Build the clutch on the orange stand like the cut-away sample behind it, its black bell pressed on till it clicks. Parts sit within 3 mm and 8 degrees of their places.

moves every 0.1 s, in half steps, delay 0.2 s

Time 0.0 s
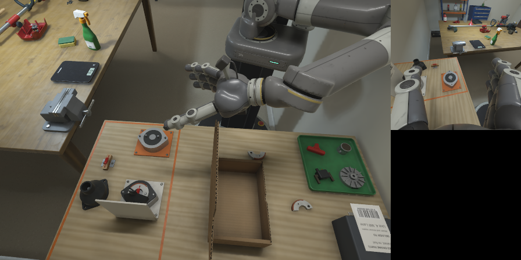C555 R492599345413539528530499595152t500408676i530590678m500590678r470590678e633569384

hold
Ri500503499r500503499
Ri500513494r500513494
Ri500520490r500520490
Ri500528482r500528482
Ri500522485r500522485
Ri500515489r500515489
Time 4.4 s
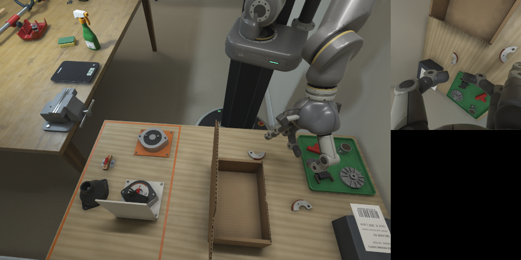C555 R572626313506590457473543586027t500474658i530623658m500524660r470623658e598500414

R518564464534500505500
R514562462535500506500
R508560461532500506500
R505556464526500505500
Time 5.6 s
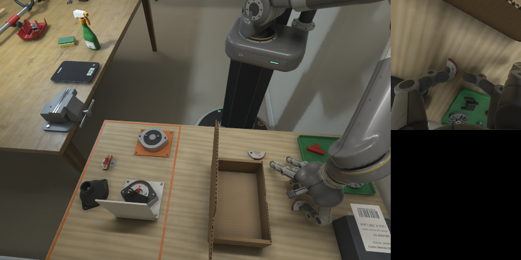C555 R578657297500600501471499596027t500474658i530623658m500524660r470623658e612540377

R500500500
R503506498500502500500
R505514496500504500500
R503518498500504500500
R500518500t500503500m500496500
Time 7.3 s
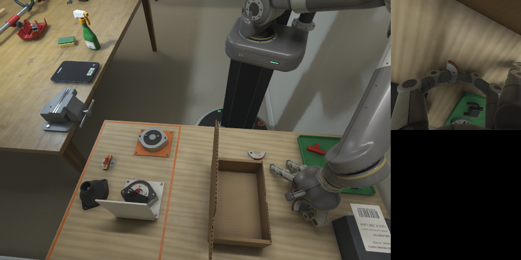C555 R579662297500600500473500596012t500479658i530621660m500514660r470621660e613543375

R498496501t500510495i500492506m500486493r500492506
R496472505497502500500t500506497i500492505m500491496r500492505
R494444515496504498500i500492505r500492505
R483422538486506495500t500507496i500492505m500490495r500492505
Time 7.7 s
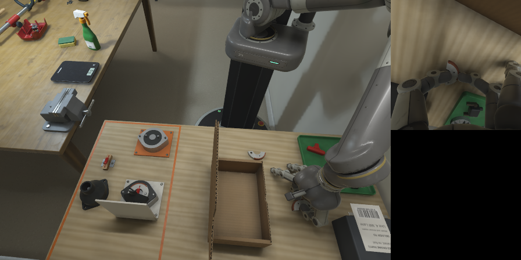C555 R579661297500600500474500596011t500479659i530612667m500514660r470612667e613543375

R470414560476508491500i500492505r500492505
R458420577472510489500t500508495i500493504m500489494r500493504e480394590
R449434586474514489500t500510494i500496502m500486492r500496502e493420590
R445446589481516492500t500511493m500484491e490434583
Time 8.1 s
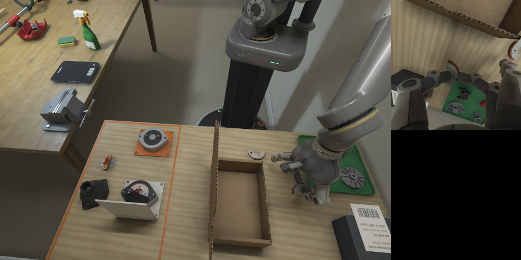C555 R575644307505599486479515597011t500479659i530603673m500514660r470603673e611525387

R437452593489516496500t500512493i500498501m500482490r500498501
R428454594497518500500t500513492i500498501m500482489r500498501
R427458593503518500500
R425464589504518502500
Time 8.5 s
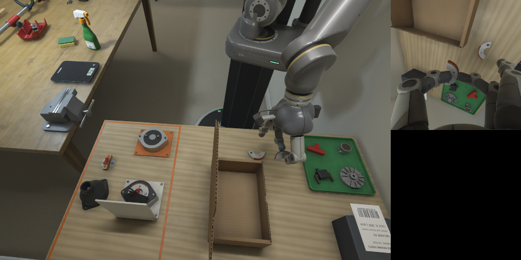C555 R561632327508596472492529595011t500479659i530599675m500514660r470599675e606508406

R417466585505520504500e497484542
R410468580504520505500e509498526
R407470573504520505500e504498515
R399472566504520505500e490496500
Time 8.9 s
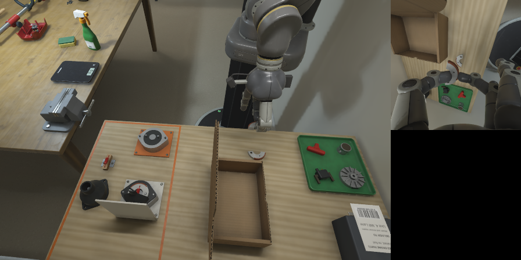C555 R544624347503596472506528596011t500479659i530598675m500514660r470598675e600499420

R392476559502520506500e479494486
R383480548503520508500e462490473
R381484535503520508500e445488467
R392490519503516508500e439488466
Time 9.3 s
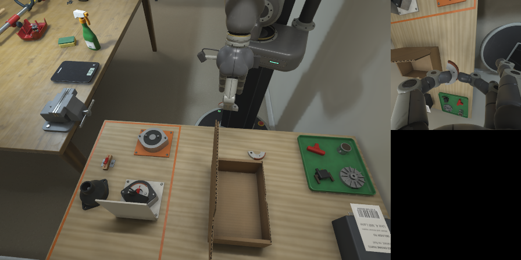C555 R521619361496596473519528594011t500479659i530598675m500514660r470598675e597497421

R406496508502512506500e439492469
R416500501502510506500e440496470
R423504498502510506500
R430506493501508504500
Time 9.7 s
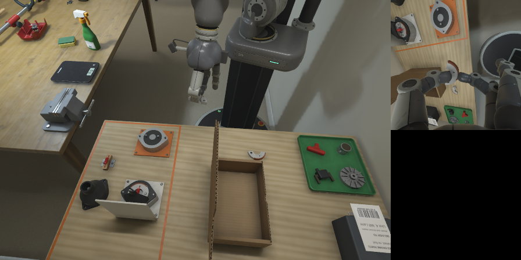C555 R499618366490596475529527592011t500479659i530598675m500514660r470598675e582494415

R439510489502506503500e463514448
R442514486504504502500e478530424
R446518485504504499500e484542412
R445524484506504498500e477550410
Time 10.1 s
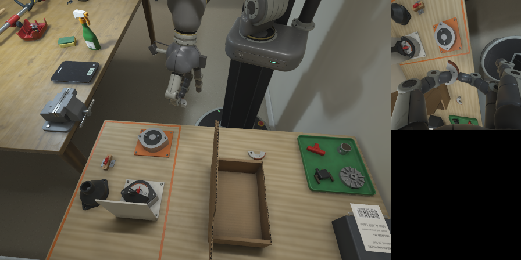C555 R485620364488597477533526591011t500479659i530598675m500514660r470598675e571495406

R443534481512502496500
R443544478518500491500
R445550477519500488500
R454562479517500490500e432564436
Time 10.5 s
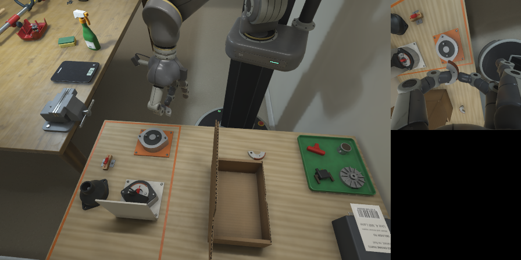C555 R472627360491598485536517592011t500479659i530598675m500514660r470598675e564506386

R465568484516500491500
R480554490510500493500
R491538494503500498500
R496526498500500500500
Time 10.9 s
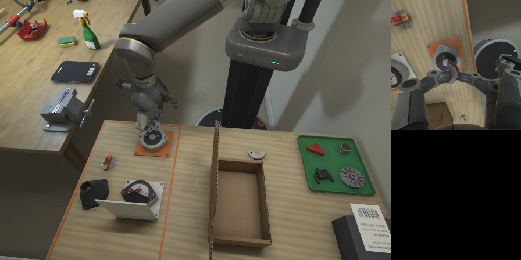C555 R463641357500600499536501593011t500479659i530598675m500514660r470598675e550521370

R499520498500500500500
R499510498
R500502500
hold
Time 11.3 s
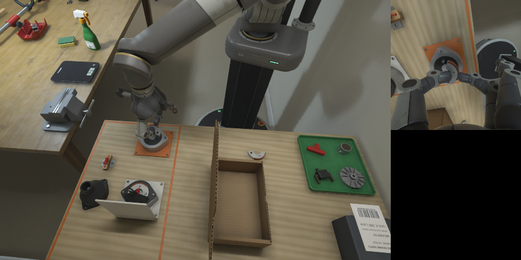C555 R463647356501600500536500593011t500479659i530598675m500514660r470598675e546527367

hold
R498502501498500501500
R498506501494500502500
R500508500
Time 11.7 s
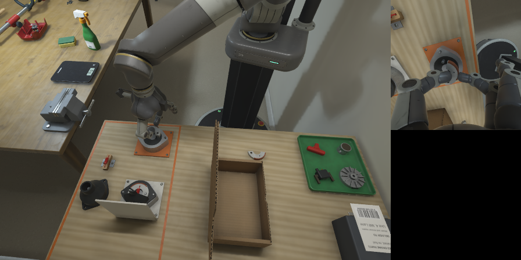C555 R462647356500600500536500593011t500479659i530598675m500514660r470598675e546527366

R500508500i500499500m500482490r500499500
R502506499
R502506499
Ri500498501r500498501
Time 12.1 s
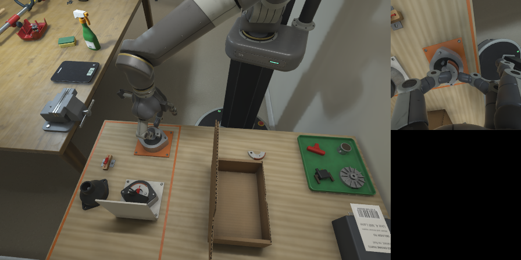C555 R462649356500600497537503593011t500479659i530597676m500514660r470597676e546527367

hold
hold
R500502500
R500506500
R500510500
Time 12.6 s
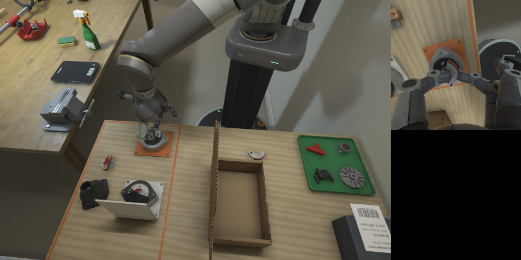C555 R462649356500600497536503593011t500479659i530595676m500514660r470595676e546527366

R501510502
R501508502
R500504500
R500502500
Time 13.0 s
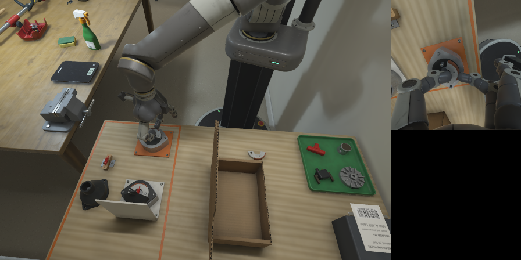C555 R463651356500600497536503593011t500479659i530595677m500513660r470595677e545528366

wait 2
Rt500510494m500487493
Rt500503498m500496498
Rt500499500m500501500
Rt500497500m500502500
Rt500496500m500504500
Rt500495500m500505500
Rt500498500i500505497m500505500r500505497
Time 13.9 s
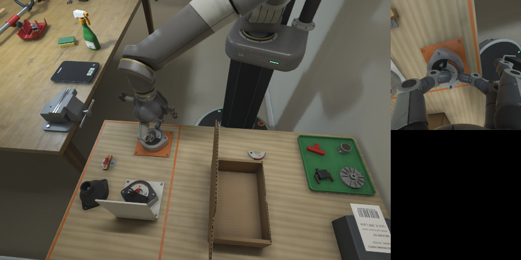C555 R463652356500600497536503593013t500478659i530595677m500515660r470595677e545528366

Rt500501499i500517491r500517491
R498494501i500517491r500517491
R499474506499500498500i500516490r500516490
R501452512496498498500t500498500i500511492m500504500r500511492
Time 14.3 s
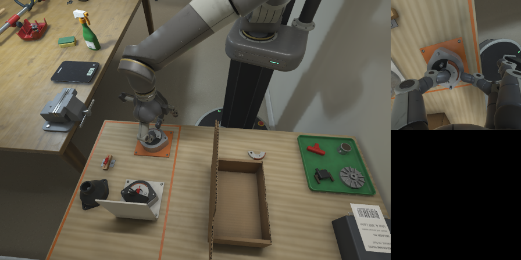C555 R463652356500600497536503593021t500476658i530605672m500520660r470605672e545528366

R515436526486492501500i500508493r500508493e516442545
R530428540476488501500i500509492r500509492e517416575
R545436544467486500500e507402600
R554452539464484499500i500509492r500509492
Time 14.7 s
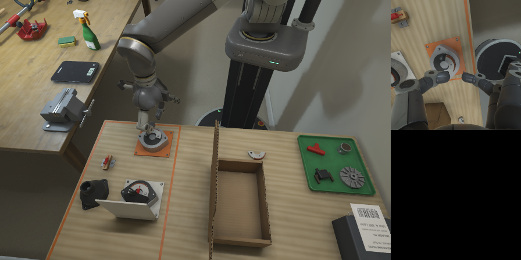C555 R465641360500599489532510594025t500475658i530619662m500523660r470619662e547520371

R564462532466482501500
R579466525470478500500i500505496r500505496
R593468520474476499500i500503497r500503497
R600474507486472501500i500501499r500501499
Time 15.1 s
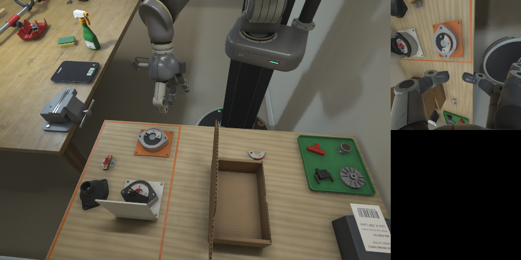C555 R478630367502593464520535591026t500474658i530623658m500524660r470623658e548500396

R606480495498468501500
R611486481503466500500
R611492474502464499500
R608498464500462500500
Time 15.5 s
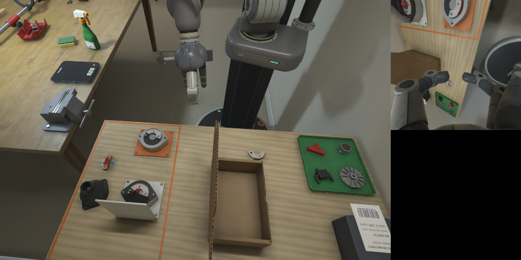C555 R501625368510590457499543590027t500474658i530625657m500524660r470625657e552489424

R606502455500464500500
R604510449502464499500
R602518446502464499500
R595530441508466504500
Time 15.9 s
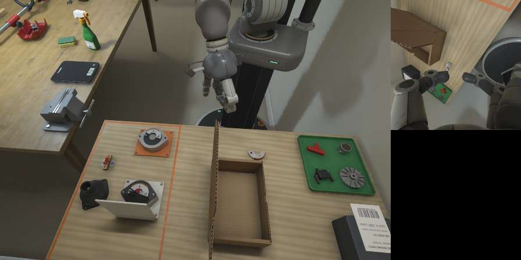C555 R526625359521590462473543586027t500474658i530625657m500524660r470625657e553487435

R590540440514470512500e567522409
R581554444523474520500e588534404
R568564451529478528500e595546403
R550572460527482530500e593556410
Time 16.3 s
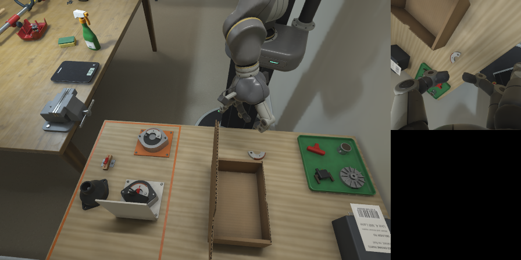C555 R546632347523594476450532580027t500474658i530625657m500524660r470625657e563490418

R533572470522486526500
R518560484513490518500
R508544491506494511500
R500532497502498506500
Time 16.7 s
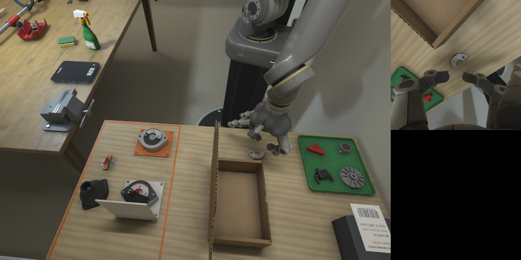C555 R556648339504600498436504576027t500474658i530625657m500524660r470625657e584502398

R502526499
R502516499
R498504501500500500500
hold
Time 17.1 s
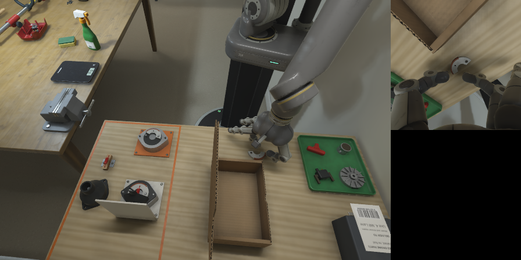C555 R557655338500600500434500575027t500474658i530625657m500524660r470625657e590509391

hold
R499512496500514500500
R498524494500524500500
R498526494500516500500
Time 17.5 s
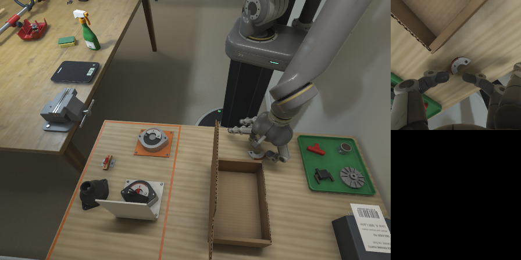C555 R556656338500600500435500576027t500474658i530625657m500524660r470625657e590509391

R499520498t500504500m500496500
R500514500t500505500m500495500
R498510501t500505500m500495500
Rt500504500m500495500
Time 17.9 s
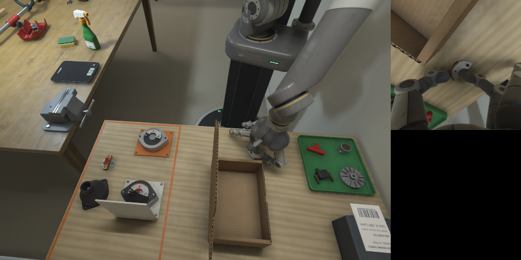C555 R556661338500600500443500582024t500475658i530625657m500522660r470625657e591513387

Rt500503500m500495500
Rt500503500m500495500
Rt500504500m500495500
Rt500504500m500495500
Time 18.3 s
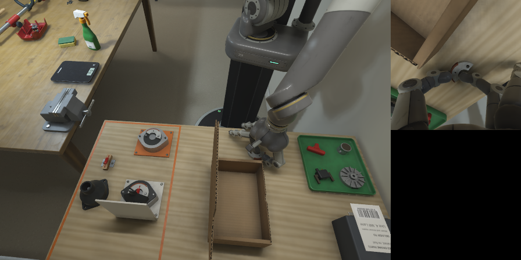C555 R556662338500600500443500582013t500480658i530625657m500516660r470625657e591514386

Rt500501498i500499501m500497498r500499501
Rt500504496i500496504m500491494r500496504
R500502500t500508494i500493506m500485490r500493506
Rt500511493i500492507m500483489r500492507
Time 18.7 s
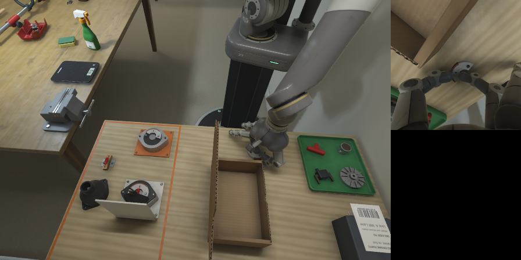C555 R556662338500600500443500582011t500481659i530625657m500514661r470625657e591513386

Rt500512493i500490508m500482489r500490508
R500494500t500513493i500493505m500481489r500492505
R498470504499502498500i500494505r500494505
R493444508495502496500i500496503r500496503
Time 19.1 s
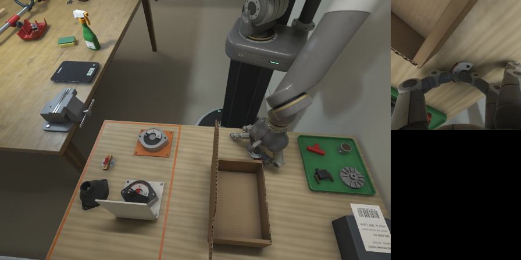C555 R556662338500600500443500582011t500480658i530614666m500514660r470614666e591514386

R483426518487504490500i500496502r500493504e460442560
R475420524481506482500i500498501r500494503e431430575
R469424528476506478500r500498501e407430583
R461430532472506476500i500496502m500480488r500496502
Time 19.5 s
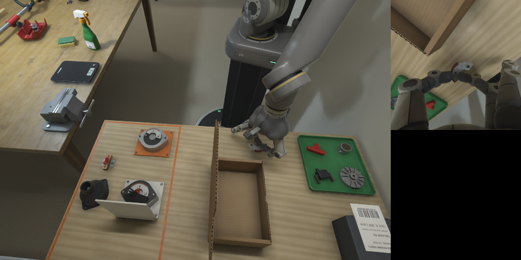C555 R554649340506600492446510583010t500481658i530607670m500514660r470606671e587505395

R456434535472508476500i500495503r500494503
R441436542475510484500i500494503r500495503
R423436548480512490500i500495503r500496502
R409444549486514498500
